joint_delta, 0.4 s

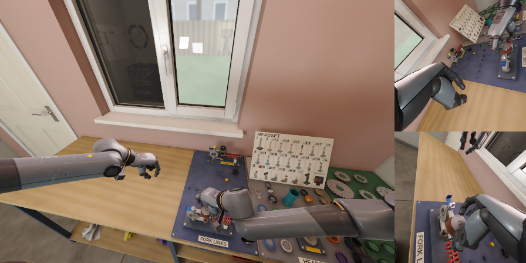R joints 63 56 -101 127 18 -41 69, 408 13 127, -3 3 -100, 66 75 1, 22, tips 17 19 108, 26 72 109, 6 44 68, -13 41 60. L joints 41 105 -61 135 85 -27 3, 468 267 232, 0 -1 -100, -73 68 -1, 3, tips 17 -32 123, 25 -60 125, 6 -44 75, -13 -40 66. Torso joints 762. Base. Camera 136 13 728, 81 12 -58, 15 -99 0

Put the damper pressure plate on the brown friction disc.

R495497500495495502500486t501503499i500496499m500500500r500500500 L500500500500500500500501t500500500i500500500m500500500r500500500 B500500500
